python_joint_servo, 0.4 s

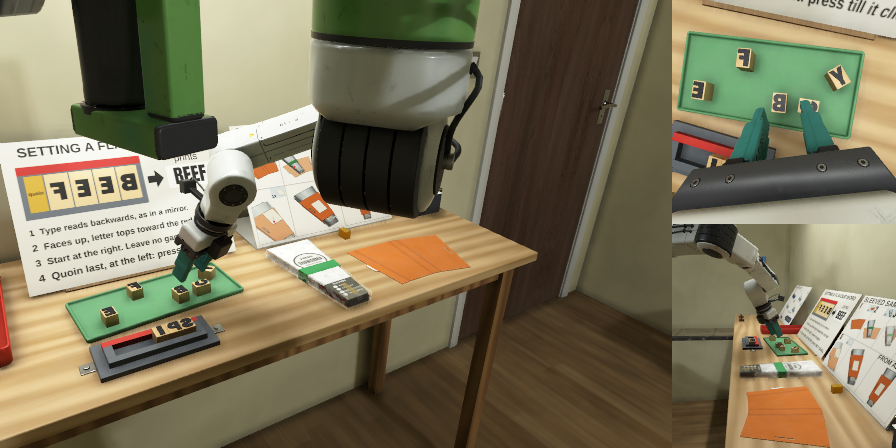R joints 75 93 -112 114 -121 48 51, 781 -134 78, 49 2 -87, 5 -100 0, 40. Torso joints 417. Base. Camera 109 411 539, 50 -77 -39, -82 -56 6
arm.servo_j([1.301, 1.617, -1.956, 1.997, -2.108, 0.832, 0.882])
arm.gripper.move(0.040)
torso.move(0.417)
base.move(0.000, 0.000, 0.000)

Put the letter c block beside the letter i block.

arm.servo_j([1.279, 1.530, -1.917, 1.927, -2.222, 1.015, 1.166])
